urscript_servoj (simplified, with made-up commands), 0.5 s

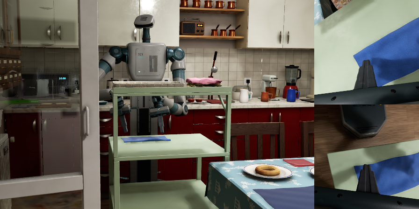R joints 31 41 -47 107 -116 91 -115, 495 -214 851, -9 25 -96, 31 93 21, 0. L joints 13 3 -42 110 -12 -91 18, 562 17 851, 57 -1 -82, -31 -93 -21, 0. Torso joints 840. Base. Camera 2793 -467 1301, -97 20 -12, 20 98 1
right: servoj([0.5469, 0.7173, -0.8177, 1.8656, -2.0225, 1.5843, -2.0111])
right: rq_move(255)
left: servoj([0.2218, 0.0565, -0.7265, 1.9158, -0.2082, -1.5810, 0.3191])
left: rq_move(255)
set_torso([0.840])
set_base([0.000, 0.000, 0.0000])

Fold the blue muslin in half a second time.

right: servoj([0.7415, 0.5676, -1.0151, 1.6517, -2.0071, 1.7973, -2.2193])
right: rq_move(250)
left: servoj([0.2751, -0.0909, -0.5529, 1.7545, -0.1740, -1.6305, 0.4908])
left: rq_move(250)
set_base([0.000, 0.000, 0.0003])
